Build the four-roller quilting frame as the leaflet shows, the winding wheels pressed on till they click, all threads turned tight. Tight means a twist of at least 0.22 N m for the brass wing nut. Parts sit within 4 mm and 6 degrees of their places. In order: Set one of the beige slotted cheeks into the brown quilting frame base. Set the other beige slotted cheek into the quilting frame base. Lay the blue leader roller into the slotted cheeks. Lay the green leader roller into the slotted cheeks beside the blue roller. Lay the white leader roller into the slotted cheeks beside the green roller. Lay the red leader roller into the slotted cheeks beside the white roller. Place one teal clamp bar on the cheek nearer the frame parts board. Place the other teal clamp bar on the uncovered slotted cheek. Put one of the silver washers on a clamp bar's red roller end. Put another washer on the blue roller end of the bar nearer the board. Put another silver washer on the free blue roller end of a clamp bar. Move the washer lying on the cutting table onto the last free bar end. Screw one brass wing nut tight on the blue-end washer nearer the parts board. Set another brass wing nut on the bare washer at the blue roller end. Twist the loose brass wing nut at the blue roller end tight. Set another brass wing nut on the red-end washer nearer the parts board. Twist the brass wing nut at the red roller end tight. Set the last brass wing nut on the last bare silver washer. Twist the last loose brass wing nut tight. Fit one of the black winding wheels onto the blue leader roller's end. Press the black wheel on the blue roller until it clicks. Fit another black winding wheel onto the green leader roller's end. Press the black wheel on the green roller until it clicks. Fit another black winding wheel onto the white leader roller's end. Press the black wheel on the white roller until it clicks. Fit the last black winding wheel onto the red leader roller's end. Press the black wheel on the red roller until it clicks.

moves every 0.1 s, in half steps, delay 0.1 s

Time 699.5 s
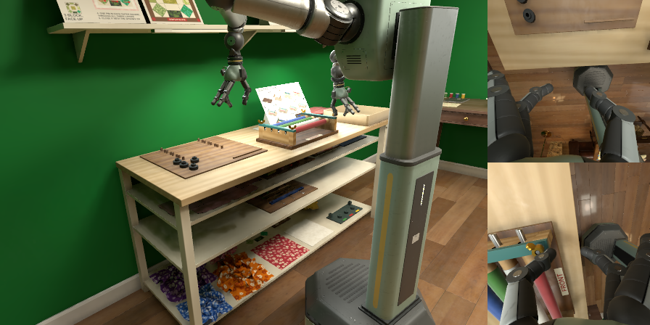C520 R634594695511599496562490422038t500472645i523602629m500527646r477601631e683483669 L492552571500600500582500557050t500535645i523402633m500467647r477401633e486462501

R471500541499476504500
R496502554499476504500
R528500549499476504500
R550500535499476504500t500497501
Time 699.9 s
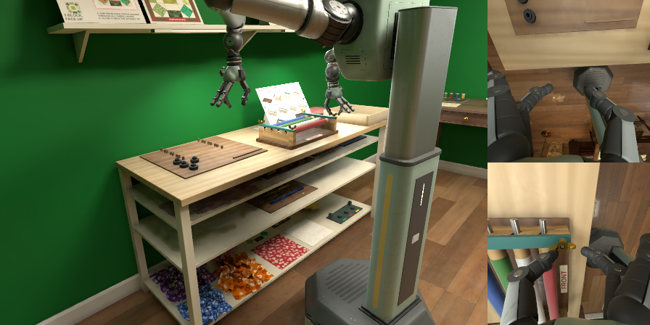C520 R629594704509599497576491435035t500474644i523602629m500527646r477601631e675483670 L491552571500600500582500557050t500535645i523402633m500467647r477401633e486462501

R559500509501476504500t500497501e548502494
R555500481501478504500e561500491
R535498461499478504500e551498491
R509498451499476504500
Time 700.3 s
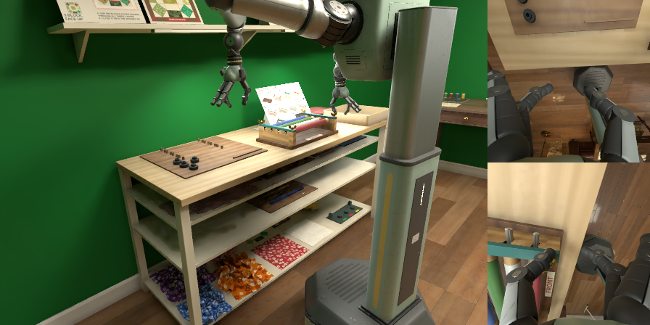C520 R640594705507600498586493450041t500469646i523602629m500527646r477601631e685483669 L491552571500600500582500557050t500535645i523402633m500467647r477401633e486462500

R481500457500476502500
R459500473500476502500t500503499
R449500501499476504500
R451500528499476504500
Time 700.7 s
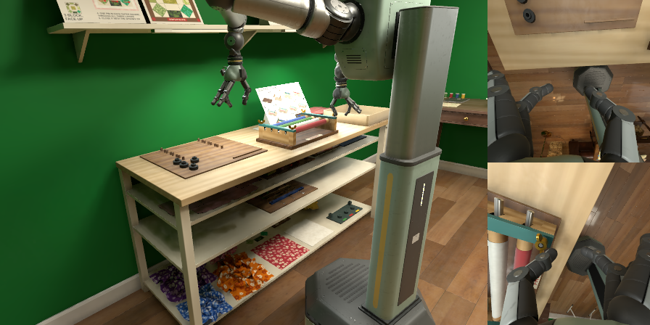C520 R636594698505600498594495466036t500473645i523602629m500527646r477601631e688483668 L492552571500600500582500557050t500535645i523402633m500467647r477401633e486462501

R473500547499476504500t500498500
R502500556502476502500t500497500
R531500548501476504500t500497501e502508500
R550498532501476504500t500497501e529510498
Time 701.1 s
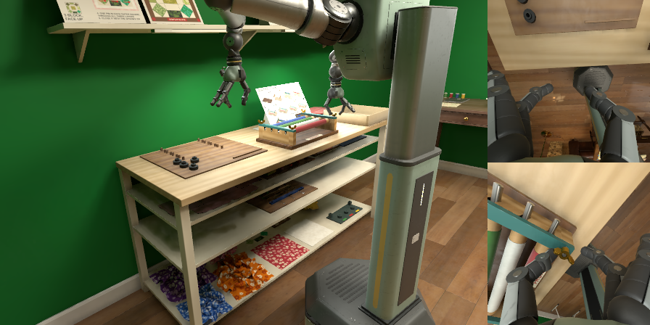C520 R632595709503600499599497484038t500472644i523602629m500527646r477601631e680483669 L491552571500600500582500557050t500535645i523402633m500467647r477401633e486462501

R557500502502478502500
R546500475503478503500
R521500460502476502500t500502499
R497500456502478502500t500504499
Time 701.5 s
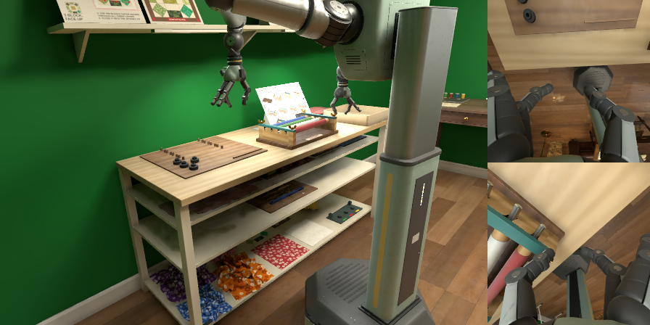C520 R641595708501600500600499501042t500468646i523602629m500527646r477601631e689484668 L491552571500600500582500557050t500535645i523402633m500467647r477401633e486462500

R490498469500486502500
Rt500502500
hold
hold
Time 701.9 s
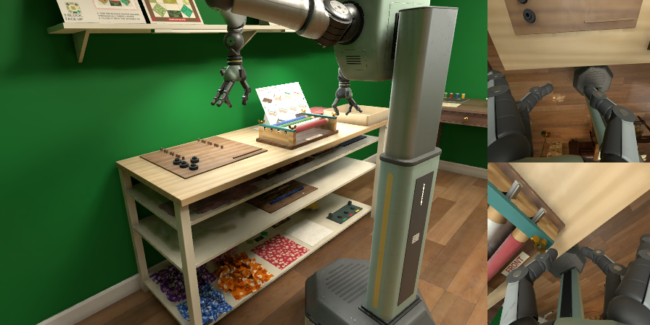C520 R640595704500600500600500510036t500473644i523602629m500527646r477601631e692483667 L491552571500600500582500557050t500535645i523402633m500467647r477401633e486462501

R478500487t500498501
R459500483
R451500501t500496501
R457498527
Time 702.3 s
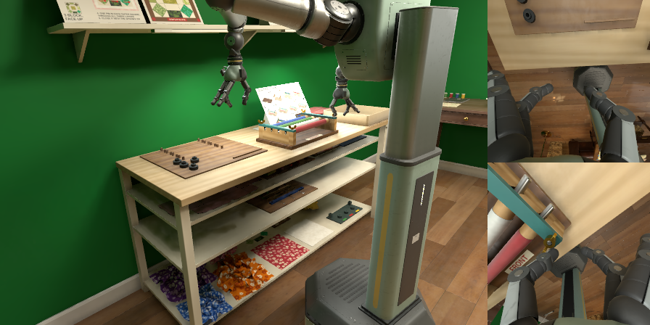C520 R635595702500600499600500510035t500475644i523602629m500527646r477601631e690483667 L492552571500600500582500557050t500535645i523402633m500467647r477401633e486462501

R480498547t500495501
R507500551
R535500538t500497500
R552500515t500499500
